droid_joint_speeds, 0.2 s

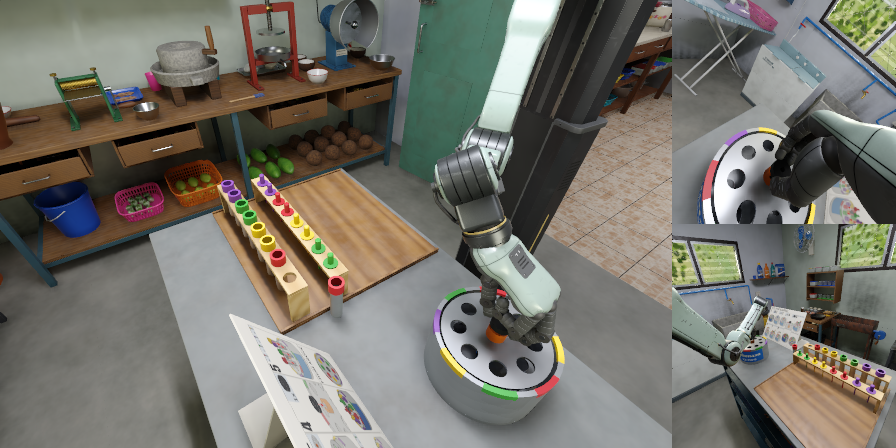R joints -36 25 92 36 -102 -59, 451 421 163, -1 0 -100, -30 95 0, 27, tips 19 32 148, 31 77 149, 8 80 149, -13 48 75. Torso joints 773. Camera 840 594 648, -32 -69 -65, -90 43 0

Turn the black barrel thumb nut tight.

[-0.14, -0.37, 0.61, -0.62, 0.53, 1.30, 0.90, 0.000, 0.022, -0.010, 0.003, -0.010, -0.005, -0.004, -0.019, -0.006, 0.000, -0.002, -0.007, 0.000]
